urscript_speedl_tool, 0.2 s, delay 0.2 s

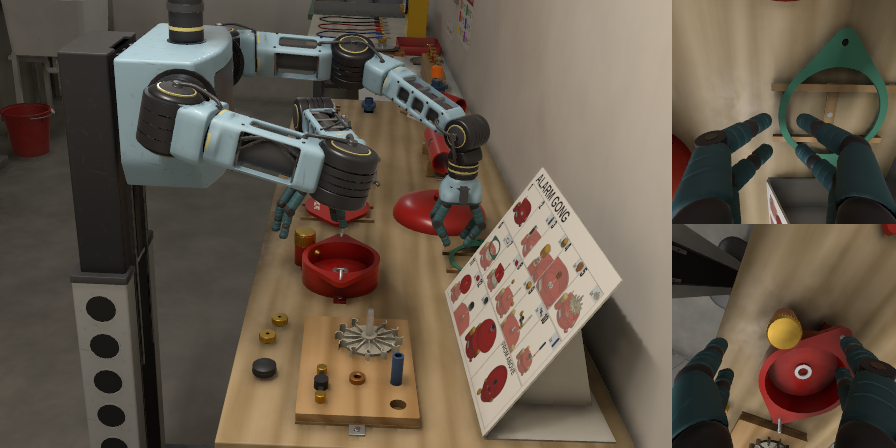R -27 636 1395, 0 100 0, 89 0 46, 112, tips 18 -64 131, 19 64 131, -19 64 132, -19 -64 131. L 270 671 1430, 0 100 0, 100 0 -1, 24, tips 19 20 131, 19 -20 131, -19 -20 131, -19 20 131. Base. Camera 733, 2 41 91, 100 -4 0

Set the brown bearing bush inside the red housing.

speedl(in_tool([-0.239, -0.085, -0.036, -0.01, 0.02, -0.67]), a=5) # right
rq_move(83) # right
set_thumb([-0.001, 0.049, 0.001]) # right
set_index([0.000, -0.039, 0.001]) # right
set_middle([0.000, -0.040, 0.002]) # right
set_ring([0.000, 0.039, 0.001]) # right
speedl(in_tool([-0.002, 0.000, 0.000, 0.00, 0.00, 0.00]), a=5) # left
rq_move(201) # left
set_thumb([0.000, 0.000, 0.000]) # left
set_index([0.000, 0.000, 0.000]) # left
set_middle([0.000, 0.000, 0.000]) # left
set_ring([0.000, 0.000, 0.000]) # left
set_base([0.000, 0.000, 0.00])
